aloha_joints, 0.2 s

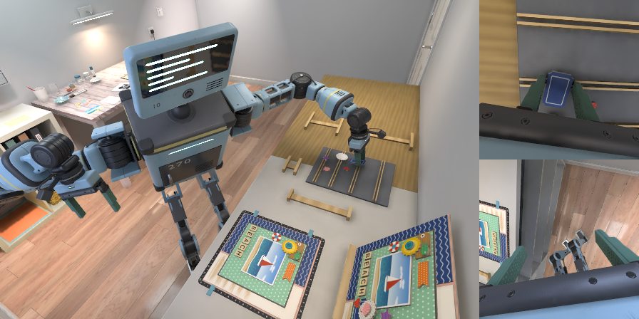R joints 137 89 -63 140 -61 103 -92, 302 -338 246, 22 13 -97, -48 -85 -22, 110. L joints 101 102 -82 93 89 -66 15, 370 686 32, 21 11 -97, 40 -92 -2, 43. Torso joints 362. Base. Camera 958 -168 819, -71 32 -63, 46 89 -7
[1.756, 1.785, -1.423, 1.617, 1.558, -1.159, 0.260, 0.39, 2.395, 1.546, -1.105, 2.437, -1.065, 1.805, -1.610, 1.00, 0.362, 0.000, 0.000, 0.000]

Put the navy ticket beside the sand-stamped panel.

[1.756, 1.785, -1.423, 1.616, 1.558, -1.159, 0.260, 0.32, 2.395, 1.546, -1.105, 2.437, -1.065, 1.805, -1.610, 1.00, 0.362, 0.000, 0.000, 0.000]
